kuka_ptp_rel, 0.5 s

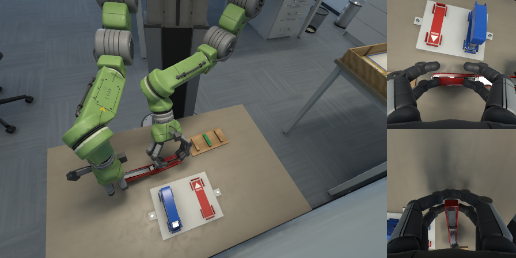R joints 6 -2 50 47 141 118 -67, 530 -243 48, -1 2 -100, -94 -35 0, 0, tips 18 -7 140, 18 3 138, -18 18 145, -18 -19 145. L joints -48 -9 43 63 122 98 -50, 484 -67 57, 51 14 -85, 35 -93 6, 40, tips 18 28 131, 18 -28 131, -18 -30 131, -18 30 131. Torso joints 751. Base. Camera 782 -106 669, -56 17 -81, 15 98 11

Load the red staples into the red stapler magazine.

R: GRIP(4.2)
R: SET_thumb({thumb_x 0.0, thumb_y -24.6, thumb_z 13.6})
R: SET_index({index_x 0.0, index_y 33.0, index_z 22.1})
R: SET_middle({middle_x 0.0, middle_y 29.8, middle_z 22.6})
R: SET_ring({ring_x 0.0, ring_y -29.1, ring_z 22.6})
L: PTP_REL {A1 0.18, A2 0.17, A3 -1.27, A4 -0.21, A5 1.34, A6 -2.19, A7 1.08}
L: GRIP(40.0)
L: SET_middle({middle_x 0.0, middle_y 2.0, middle_z -1.1})
L: SET_ring({ring_x 0.0, ring_y -1.0, ring_z -0.5})
